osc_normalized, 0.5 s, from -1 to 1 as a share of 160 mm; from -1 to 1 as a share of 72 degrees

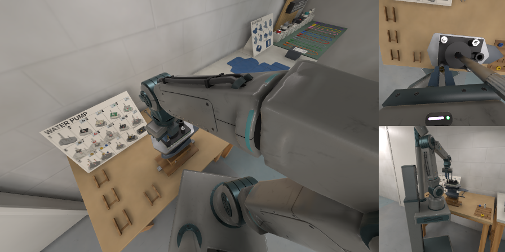R 223 282 326, 5 10 -99, 88 -48 0, 12. Base. Head 9 55. Camera -5 161 739, 57 9 -82, 15 -99 0

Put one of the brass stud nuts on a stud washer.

[0.003, 0.002, -0.022, -0.001, 0.007, -0.007, 0.83, 0.000, 0.000, 0.000, 0.000, 0.000]
